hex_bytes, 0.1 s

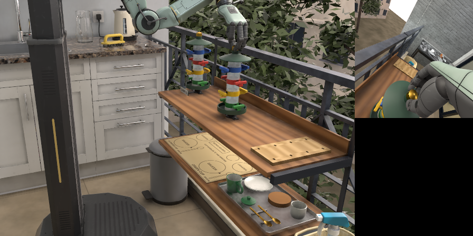R 241 263 1512, 0 100 -1, 37 -1 -93, 20, tips 19 36 148, 31 74 150, 7 75 149, -14 51 69. Base. Camera 570, 0 36 93, 100 -1 0

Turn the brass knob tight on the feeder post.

800800800800800800F487F67C080D80381F80680181A80A800800800800800800
